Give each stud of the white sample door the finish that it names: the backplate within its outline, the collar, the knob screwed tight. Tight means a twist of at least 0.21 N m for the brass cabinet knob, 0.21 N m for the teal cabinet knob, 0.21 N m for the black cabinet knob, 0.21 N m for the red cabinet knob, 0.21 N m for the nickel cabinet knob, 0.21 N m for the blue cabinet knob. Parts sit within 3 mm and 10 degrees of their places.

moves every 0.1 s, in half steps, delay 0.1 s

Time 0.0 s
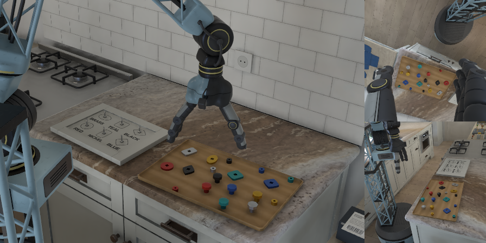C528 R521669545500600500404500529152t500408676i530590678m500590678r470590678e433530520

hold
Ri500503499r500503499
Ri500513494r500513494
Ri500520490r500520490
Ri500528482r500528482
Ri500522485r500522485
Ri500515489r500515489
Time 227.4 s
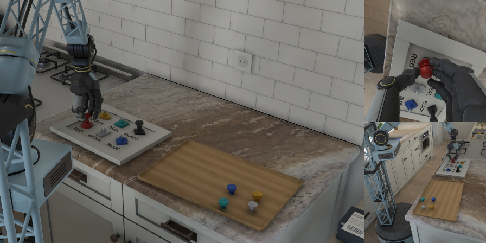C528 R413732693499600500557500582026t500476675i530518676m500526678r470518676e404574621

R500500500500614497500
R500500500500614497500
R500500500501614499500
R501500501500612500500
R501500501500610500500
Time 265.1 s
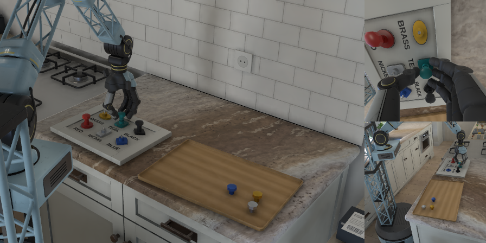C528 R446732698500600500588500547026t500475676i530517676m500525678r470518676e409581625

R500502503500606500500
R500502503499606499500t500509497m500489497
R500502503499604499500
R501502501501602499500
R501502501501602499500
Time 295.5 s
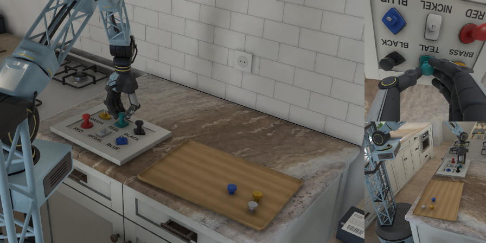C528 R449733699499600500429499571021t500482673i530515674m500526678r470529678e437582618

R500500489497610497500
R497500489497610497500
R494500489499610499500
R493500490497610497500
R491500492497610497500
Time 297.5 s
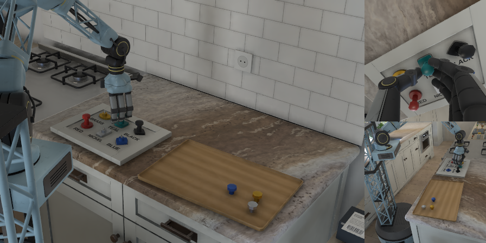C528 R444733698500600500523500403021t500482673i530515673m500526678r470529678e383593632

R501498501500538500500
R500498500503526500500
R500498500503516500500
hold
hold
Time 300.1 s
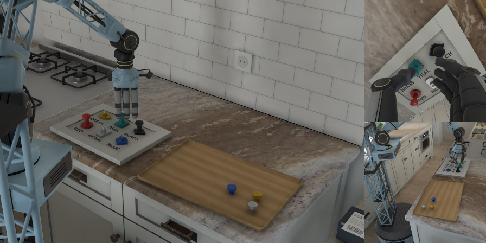C528 R457724686500600499520499402044t500465676i530533678m500533678r470533678e392582626

R594498410497454500500
R594502410497454500500
R591500410499454499500
R592500408499454499500
R592498411497454500500
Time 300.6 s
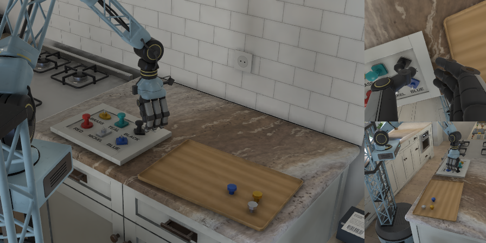C528 R481725663502600499558498419044t500465676i530533678m500533678r470533678e413574619

R592498411497454500500
R591500410499454499500
R592500408499454499500
R594498410499454499500
R592500411499454499500
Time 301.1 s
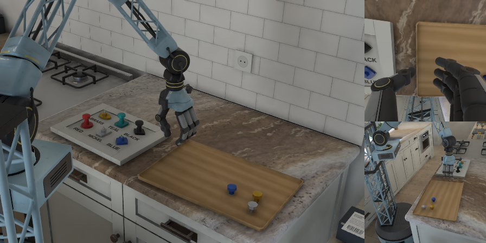C528 R505724640503600498586496449044t500465676i530533678m500533678r470533678e436569608

R591500410499454499500
R592500408499454499500
R592500408500454500500
R591500410500454500500
R591500410501454499500
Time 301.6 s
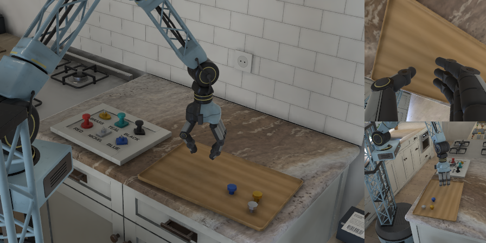C528 R529725617505600499599495488044t500465676i530533678m500533678r470533678e458567592

R591500410500454497500
R592500408500454497500e573506428
R592500408501454499500e571510427
R591500413501456499500e571514421
R581506420501460499500e564518426
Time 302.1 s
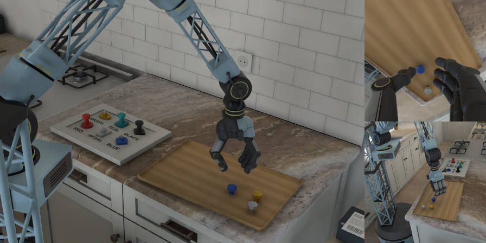C528 R552725594506600502596493529044t500465676i530533678m500533678r470533678e477569573

R567514434501466499500e556522437
R543530456501478499500e545526460
R525538477501488499500e534528480
R508534491e521522496
R501522499e511514500
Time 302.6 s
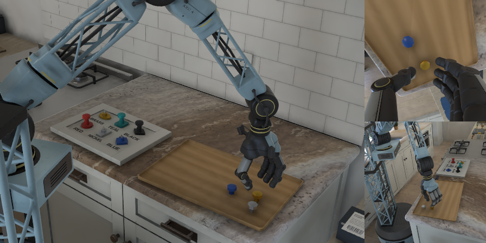C528 R566731582506600504587492549044t500465676i530533678m500533678r470533678e488576564

R499508501499500499500e504506501
Re500502500
R500500500
hold
hold
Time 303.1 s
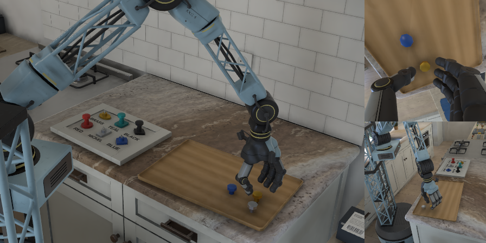C528 R566733582507600504587492549044t500465676i530533678m500533678r470533678e488576564

hold
R499502501t500503500i500497500m500497500r500496500
R499508501i500497499m500498499r500498499
R499518501t500512497i500493498m500493498r500494498
R500526500t500502500i500499500m500499500r500499500
R500528500t500506499i500496500m500497500r500497500
R500526500t500496501i500502501m500502501r500501501
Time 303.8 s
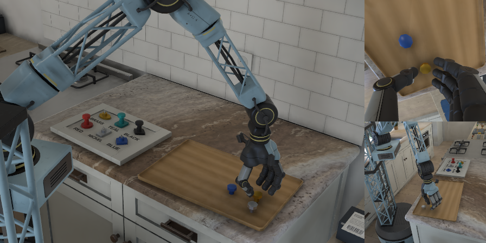C528 R565737582507600504587492549033t500472675i530528677m500528677r470529677e490579564

R497520500t500497501
R499514499
R500506500
hold
hold
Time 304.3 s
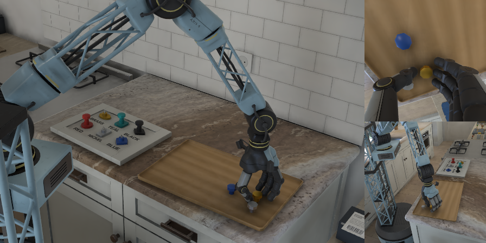C528 R565741582507600504587492549037t500469676i530529678m500530678r470529678e492581565

hold
Rt500503500i500497500m500497500r500497500
Rt500506500i500493500m500494500r500494500
Rt500510500i500490500m500490500r500490500
Rt500501500i500499500m500500501r500501500
Rt500501499i500501499m500500499r500501499
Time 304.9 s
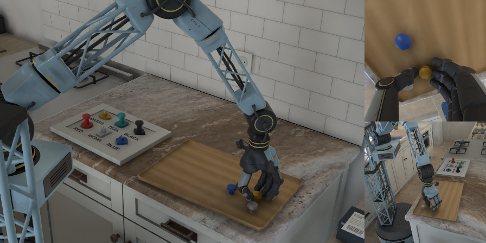C528 R565741582507600504587492549028t500474676i530522678m500525679r470522678e492581565

Rt500505497i500501499m500498498r500501499
Rt500508497i500498499m500495498r500497499
hold
R500496500t500507498i500496499m500493498r500496499
R500490500m500492498
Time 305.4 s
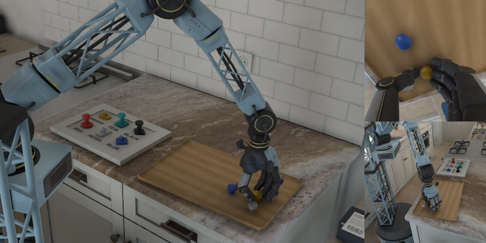C528 R565741582507600504587492549027t500476674i530522677m500527678r470522677e492581565

R500482500
R500474500i500498500
R500472500m500491498r500499500
R500472500
R500476500t500507498
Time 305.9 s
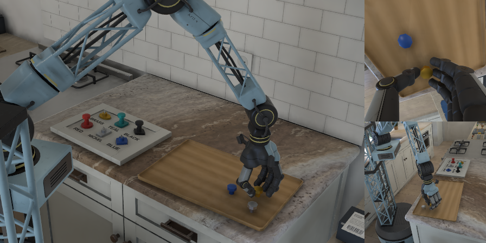C528 R565735582507600504587492549027t500476674i530519677m500527678r470520676e489578564

R500482500
R499490499
hold
Rt500506499m500490498
hold
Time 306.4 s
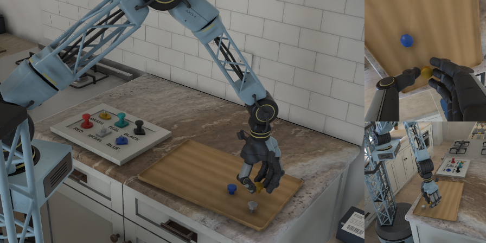C528 R565733582507600504587492549027t500477674i530519677m500527678r470520676e488576564

hold
R493492507500496500500t500507498i500499500m500489497r500498500
R483480517500486500500
R464462537500468500500
R443452556500448500500
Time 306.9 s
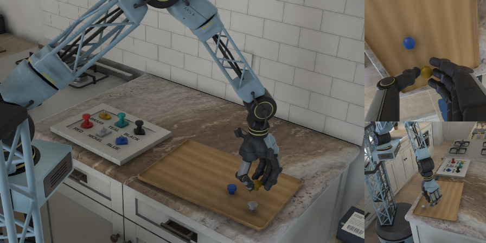C528 R562729586506600504581492558027t500476675i530518677m500527679r470518676e485573563

R423458576503430500500
R409472587501420501500
R405486592501414501500
R403494596501412501500
R404498596501412501500
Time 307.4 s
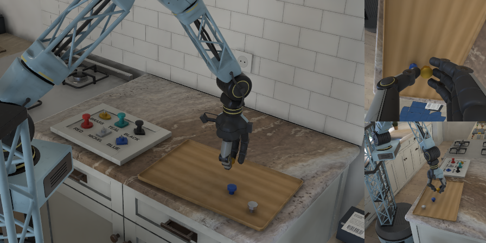C528 R540722607502600508524491597027t500476675i530518676m500527679r470518676e478564562

R402500594501414501500
R405498594501414501500
R405498594501412501500
R405498594503412503500
R403500596501414504500
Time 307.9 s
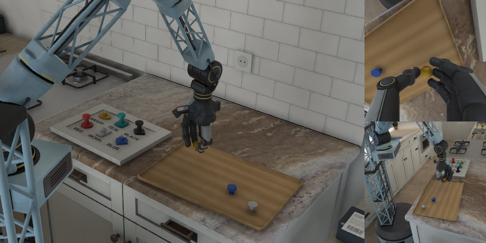C528 R514722631495600508449491585027t500476675i530518676m500527679r470518676e475564567

R403500596500414503500
R403500596501414501500
R403500596501414501500
R405500594501414501500e492528554
R405500597501414501500
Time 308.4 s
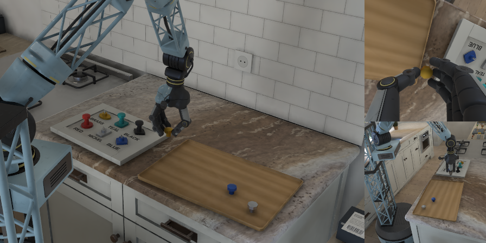C528 R490722655490599502404490525027t500476675i530518676m500527679r470518676e474570578

R402500597501414501500
R404498596501414501500i500499500m500488496
R403498596501414501500
R402500594500414500500
R401500596500412500500
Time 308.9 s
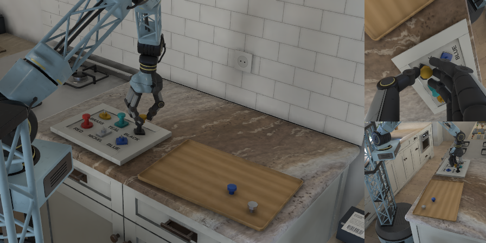C528 R465722680491599494414489451026t500476675i530517676m500526678r470518676e470580594

R402500594500412500500
R402500594500414500500
R402500594500414500500
R402500594500416500500
R413504583500424500500
